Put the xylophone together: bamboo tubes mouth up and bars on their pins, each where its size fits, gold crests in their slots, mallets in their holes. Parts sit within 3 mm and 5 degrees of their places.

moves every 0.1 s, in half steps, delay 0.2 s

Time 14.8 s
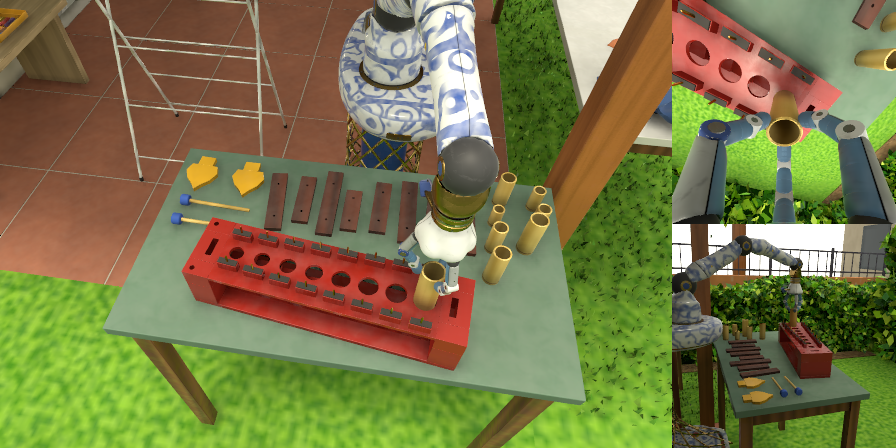C552 R540674359499600500596501473036t500475646i523514646m477514646e536591437

R500552502e510518490
R500550500e504518489
R498546500e500518490
R500532500e499514494
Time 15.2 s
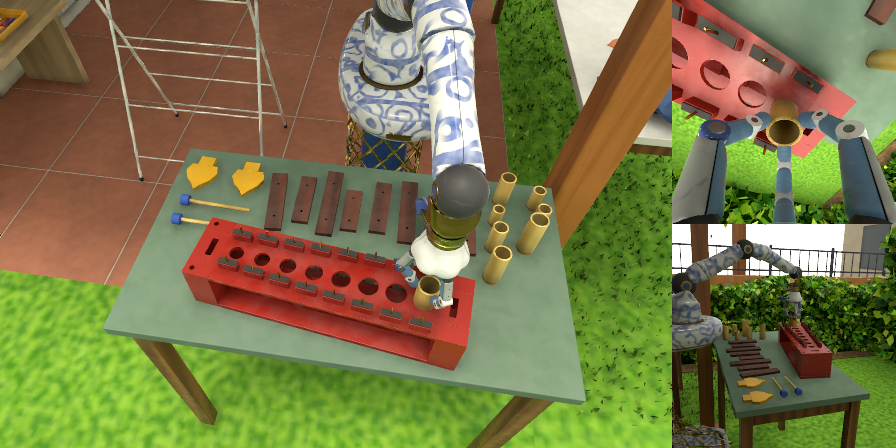C552 R540686359499600500596501473036t500475646i523514646m477514646e538595434

R500516500
R500506502
hold
hold
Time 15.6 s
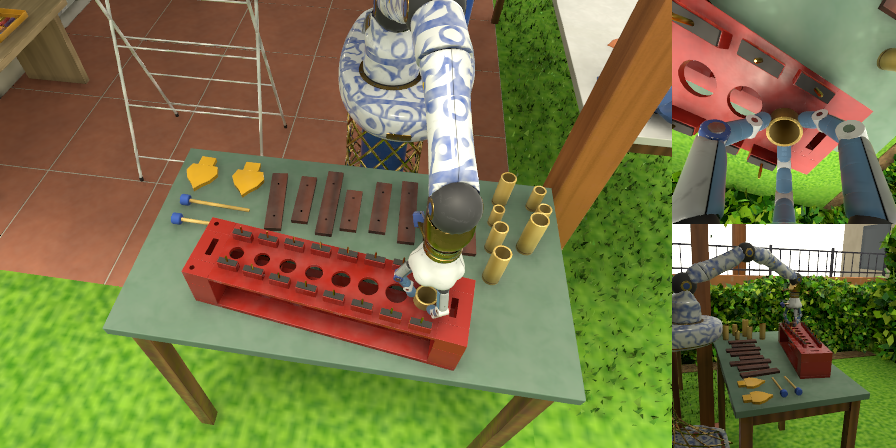C552 R540692359499600500596501473036t500475646i523514646m477514646e538597433

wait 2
R500500500t500504499i494497498m506497498
R500502500t500501500i499500500m501500500
R500500500t500499500i501500500m499500500
Rt500498500i501501500m499501500
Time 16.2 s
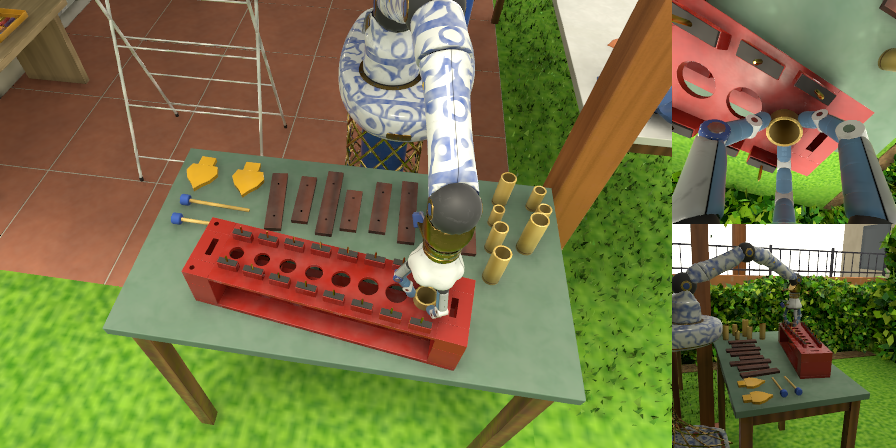C552 R540693359499600500596501473038t500474646i523514646m476514646e538597433

R500496500t500498500i502501500m498501500
R500494500t500497500i502501500m498501500
R500484500t500494500i505503500m495502500
R502472502m496502500
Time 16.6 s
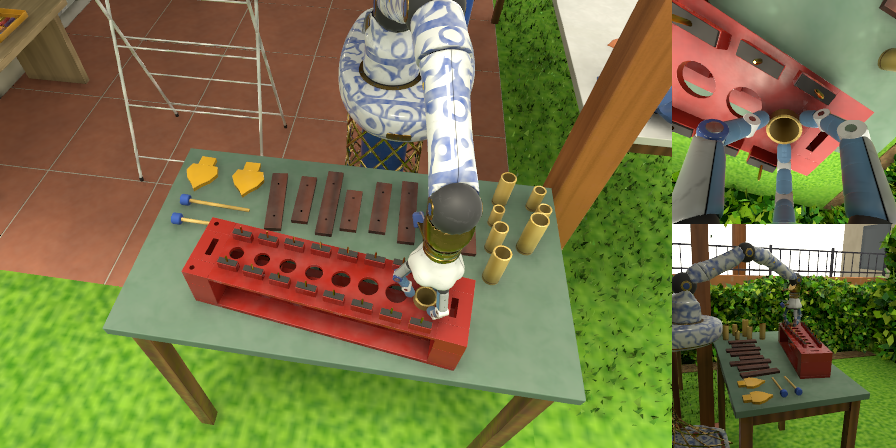C552 R540692359499600500596501473043t500471646i525515646m474515647e538597433

R511454508t500496500
R527440520500502500500
R553450538t500499500i501500500m499501500
R575468554502502500500
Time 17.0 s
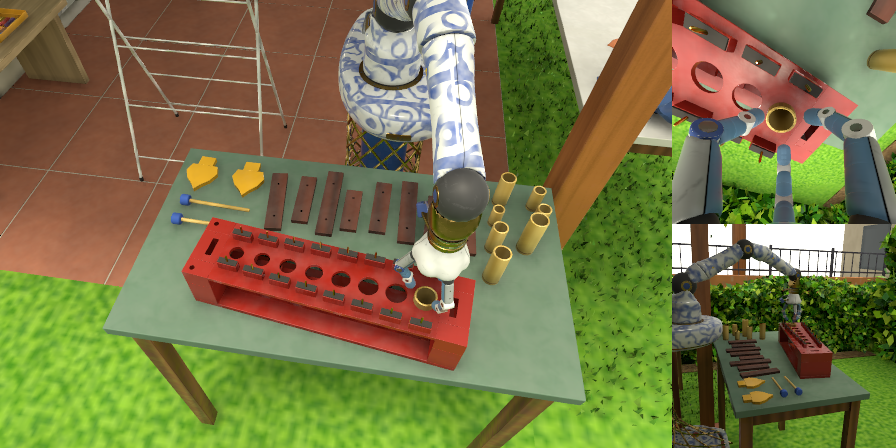C552 R543683361499600499596501472052t500466646i529518646m470517647e539590437

R585486563502504500500
R587500565
R587508565500502500500
R587508565500502500500
